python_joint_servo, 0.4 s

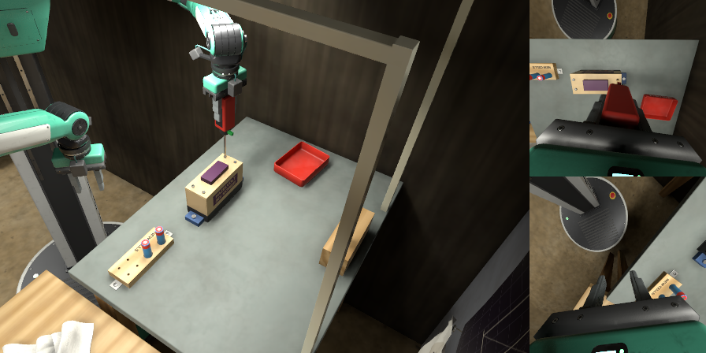R joints 67 -9 -124 104 -122 69 -42, 239 118 136, 0 0 -100, 21 98 0, 45. L joints -49 44 38 133 56 -97 32, 234 496 270, -3 -1 -100, -39 92 0, 42. Torso joints 931. Camera 1068 178 903, -63 34 -70, 43 90 6
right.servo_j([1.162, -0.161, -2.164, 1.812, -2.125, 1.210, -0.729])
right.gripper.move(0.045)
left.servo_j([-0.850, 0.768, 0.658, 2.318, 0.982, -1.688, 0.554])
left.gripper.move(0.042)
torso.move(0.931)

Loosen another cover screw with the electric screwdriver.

right.servo_j([1.163, -0.163, -2.162, 1.810, -2.121, 1.212, -0.731])
left.servo_j([-0.850, 0.757, 0.638, 2.301, 0.965, -1.663, 0.544])
left.gripper.move(0.032)
torso.move(0.930)
